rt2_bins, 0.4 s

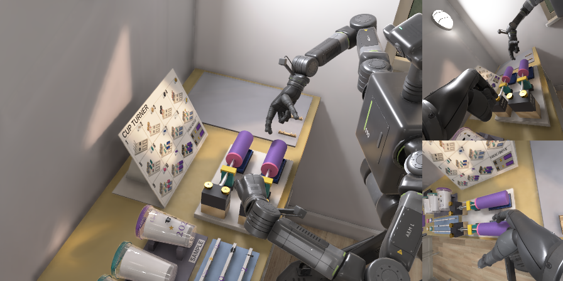R 293 -222 995, 4 94 -35, 64 -29 -71, 96, tips 15 -12 123, 24 106 124, 6 106 125, -10 40 66, -21 39 60. L 441 133 1013, 0 -53 -85, -4 85 -53, 0, tips 21 -44 80, 18 -45 124, 6 -43 75, -10 -40 67, -22 -39 60. Base. Camera 669 1136 2029, -8 -77 -63, -100 6 6

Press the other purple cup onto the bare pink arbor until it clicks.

0 128 128 128 128 128 128 1 128 128 128 128 128 128 128 128 128 128 128 128 128 128 128 129 129 130 128 128 128 255 128 128 129 128 128 128 128 128 128 128 128 128 128 128 128 128 128 128
